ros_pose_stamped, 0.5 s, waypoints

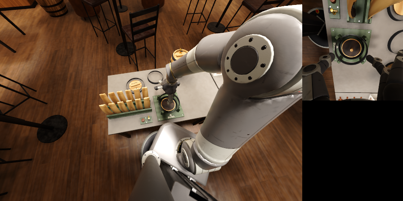R 368 249 235, 2 1 -100, 78 62 2, 95, tips 0 -66 176, 30 125 157, 0 52 178, -30 125 157. Base. Camera -7 185 917, 37 20 -91, 47 -88 0
pose: {position: {x: 0.3684, y: 0.2494, z: 0.2350}, orientation: {x: 0.434, y: 0.901, z: 0.008, w: 0.005}}
gripper: {position: 0.0949}
thumb: {thumb_x: 0.0000, thumb_y: -0.0661, thumb_z: 0.1763}
index: {index_x: 0.0303, index_y: 0.1250, index_z: 0.1568}
middle: {middle_x: 0.0000, middle_y: 0.0521, middle_z: 0.1781}
ring: {ring_x: -0.0303, ring_y: 0.1246, ring_z: 0.1572}
base: {forward: 0.0000, left: 0.0000, turn_left: 0.000}

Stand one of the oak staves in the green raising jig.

pose: {position: {x: 0.3522, y: 0.2701, z: 0.2501}, orientation: {x: 0.436, y: 0.900, z: 0.008, w: 0.008}}
gripper: {position: 0.0575}
thumb: {thumb_x: 0.0000, thumb_y: -0.0488, thumb_z: 0.1760}
index: {index_x: 0.0303, index_y: 0.1244, index_z: 0.1564}
middle: {middle_x: 0.0000, middle_y: 0.0295, middle_z: 0.1782}
ring: {ring_x: -0.0303, ring_y: 0.1239, ring_z: 0.1568}
base: {forward: 0.0003, left: 0.0000, turn_left: 0.000}
